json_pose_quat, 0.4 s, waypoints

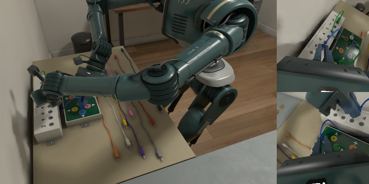R 517 84 78, 53 46 -71, 65 -76 -1, 10. L 635 44 97, 24 -66 -71, -94 -34 0, 10. Base. Camera 540 736 634, -27 -72 -64, -94 35 -1
{"right": {"position": [0.517, 0.084, 0.078], "rotation": [0.136, -0.868, -0.318, -0.356], "gripper": 0.010}, "left": {"position": [0.635, 0.044, 0.097], "rotation": [0.220, 0.757, -0.531, 0.311], "gripper": 0.010}, "base": [0.000, 0.000, 0.000]}

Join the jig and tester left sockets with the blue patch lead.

{"right": {"position": [0.516, 0.084, 0.076], "rotation": [0.137, -0.869, -0.316, -0.356], "gripper": 0.000}, "left": {"position": [0.634, 0.044, 0.096], "rotation": [0.219, 0.757, -0.531, 0.311], "gripper": 0.000}}
